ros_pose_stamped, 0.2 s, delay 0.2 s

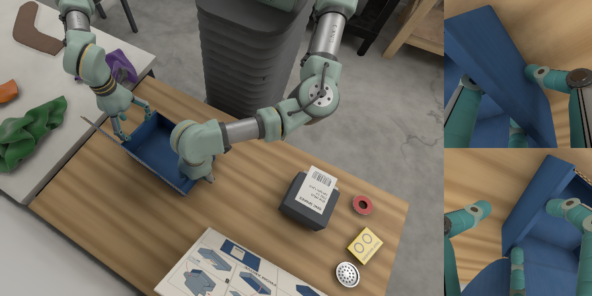R 574 -130 90, 1 14 -99, 9 99 14, 76, tips 0 -43 147, 39 22 146, -44 24 147. L 593 107 26, -1 -9 -100, 10 99 -9, 3, tips 0 17 142, 4 -3 142, -5 -3 141. Base. Camera 765 308 731, -36 -23 -90, -51 86 -1
right_pose: {position: {x: 0.5738, y: -0.1295, z: 0.0895}, orientation: {x: 0.046, y: 0.996, z: 0.071, w: 0.003}}
right_gripper: {position: 0.0755}
right_thumb: {thumb_x: 0.0000, thumb_y: -0.0427, thumb_z: 0.1466}
right_index: {index_x: 0.0388, index_y: 0.0220, index_z: 0.1465}
right_middle: {middle_x: -0.0438, middle_y: 0.0241, middle_z: 0.1472}
left_pose: {position: {x: 0.5935, y: 0.1074, z: 0.0259}, orientation: {x: -0.051, y: -0.998, z: 0.046, w: 0.003}}
left_gripper: {position: 0.0026}
left_thumb: {thumb_x: 0.0000, thumb_y: 0.0169, thumb_z: 0.1425}
left_index: {index_x: 0.0044, index_y: -0.0027, index_z: 0.1418}
left_middle: {middle_x: -0.0052, middle_y: -0.0028, middle_z: 0.1413}
base: {forward: 0.0000, left: 0.0000, turn_left: 0.000}

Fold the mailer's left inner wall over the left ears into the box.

right_pose: {position: {x: 0.5729, y: -0.1312, z: 0.0661}, orientation: {x: 0.050, y: 0.997, z: 0.052, w: 0.000}}
right_gripper: {position: 0.0606}
right_thumb: {thumb_x: 0.0000, thumb_y: -0.0428, thumb_z: 0.1466}
right_index: {index_x: 0.0358, index_y: 0.0241, index_z: 0.1485}
right_middle: {middle_x: -0.0381, middle_y: 0.0197, middle_z: 0.1482}
left_pose: {position: {x: 0.5955, y: 0.1103, z: 0.0162}, orientation: {x: -0.050, y: -0.999, z: -0.020, w: 0.001}}
left_gripper: {position: 0.0185}
left_thumb: {thumb_x: 0.0000, thumb_y: -0.0023, thumb_z: 0.1313}
left_index: {index_x: -0.0221, index_y: 0.0131, index_z: 0.1181}
left_middle: {middle_x: 0.0201, middle_y: 0.0117, middle_z: 0.1194}
base: {forward: -0.0001, left: 0.0002, turn_left: 0.000}
